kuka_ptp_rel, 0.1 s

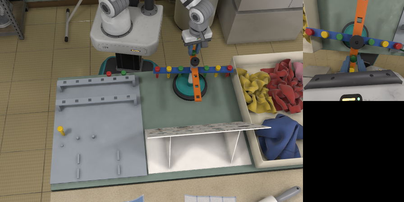R joints -58 13 109 0 58 35, 305 390 187, 0 0 -100, 39 -92 0, 21. Torso joints 470. Camera 1157 313 1208, -50 -6 -87, -13 99 1

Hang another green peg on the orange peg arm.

PTP_REL {A1 -0.01, A2 0.19, A3 0.10, A4 0.00, A5 -0.27, A6 0.01}
GRIP(0.0)
